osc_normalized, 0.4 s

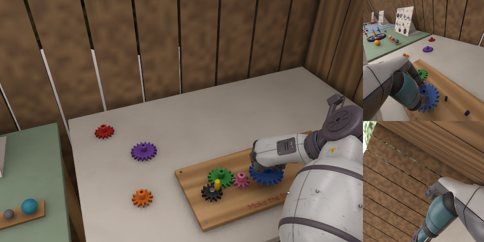R 623 -74 348, 30 95 10, 95 -30 6, 119, tips 21 -14 152, 30 130 154, 6 130 155. L 519 213 84, 37 -11 -92, -24 -97 2, 4, tips 21 -41 153, 24 -76 155, 9 -55 79. Camera 8 508 667, 78 -12 -62, -17 -98 -2

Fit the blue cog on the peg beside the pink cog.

[0.000, 0.000, 0.000, 0.000, 0.000, 0.000, -1.00, 0.000, 0.000, 0.000, 0.000, 0.000, 0.000, 0.000, 0.000, 0.000, -0.003, 0.002, -0.040, 0.010, -0.032, 0.045, 1.00, 0.000, 0.000, 0.000, 0.000, 0.000, 0.000, 0.000, 0.000, 0.000]
